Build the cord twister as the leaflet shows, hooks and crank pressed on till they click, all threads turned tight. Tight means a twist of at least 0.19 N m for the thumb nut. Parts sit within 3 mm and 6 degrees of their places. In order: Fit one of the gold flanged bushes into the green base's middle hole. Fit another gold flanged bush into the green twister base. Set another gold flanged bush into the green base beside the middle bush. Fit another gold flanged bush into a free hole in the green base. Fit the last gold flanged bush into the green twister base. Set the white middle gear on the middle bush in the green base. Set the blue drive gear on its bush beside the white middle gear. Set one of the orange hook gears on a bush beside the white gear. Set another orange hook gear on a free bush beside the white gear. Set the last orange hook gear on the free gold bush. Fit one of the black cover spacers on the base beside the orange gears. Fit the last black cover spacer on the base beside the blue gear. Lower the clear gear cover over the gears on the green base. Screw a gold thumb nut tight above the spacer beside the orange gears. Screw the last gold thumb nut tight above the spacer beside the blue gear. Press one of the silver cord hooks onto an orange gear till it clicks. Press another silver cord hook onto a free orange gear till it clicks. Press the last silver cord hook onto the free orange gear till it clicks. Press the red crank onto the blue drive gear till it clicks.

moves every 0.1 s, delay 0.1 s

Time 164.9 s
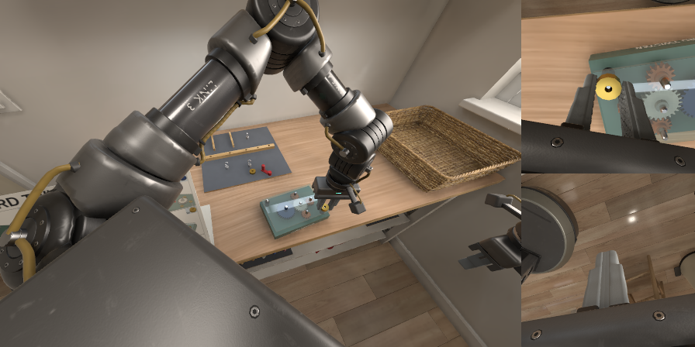C549 R619611279500600500598499518000e642517227 L552624323500600500401500512025e506514337 E533549

L500500498499535500500
L500500498500519500500
hold
hold
L500500499500499500510
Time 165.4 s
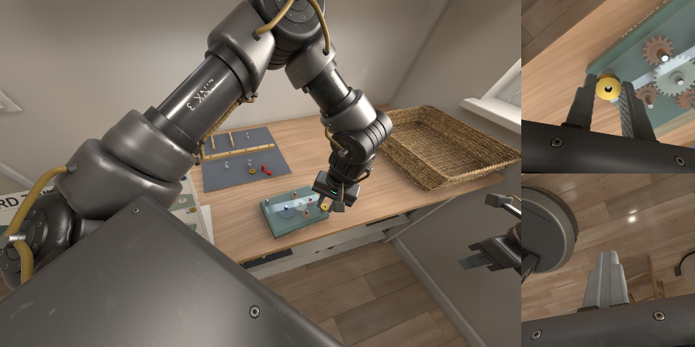C549 R619611279500600500598499518000e642517227 L552624323500600500414500552025e507511335 E533549

L500500499499499500508
hold
L500500499500500500500
L500500500500499500500
L500500500500485500500
L499500500500466500500
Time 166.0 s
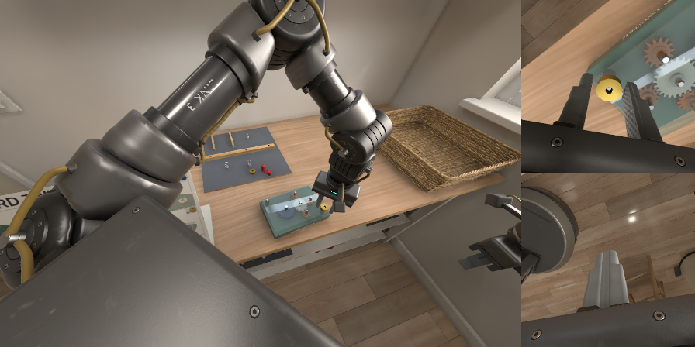C549 R619611279500600501598499518000e642517227 L552624323500600500413500550033e507512336 E533549

L499500500500451500500e498507506
L500500500500443500500
L500500500500441500500
L500500500500441500500
L500500500500440500500
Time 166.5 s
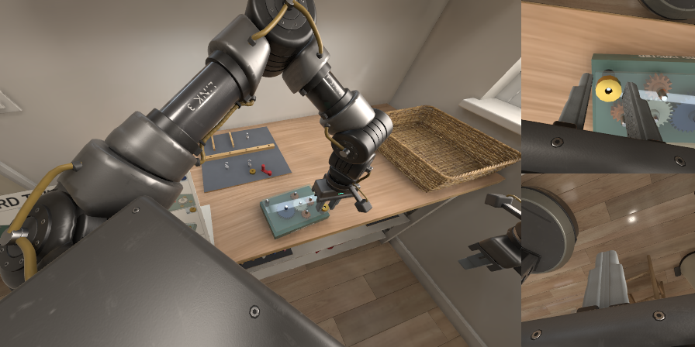C549 R619611279500600501598499518000e642517227 L552624323500600500404500472033e506516339 E533549

L500500500500439500500
L500500500500439500500e498510506
L500500500500440500500
L500500500500440500500
L500500500500440500500
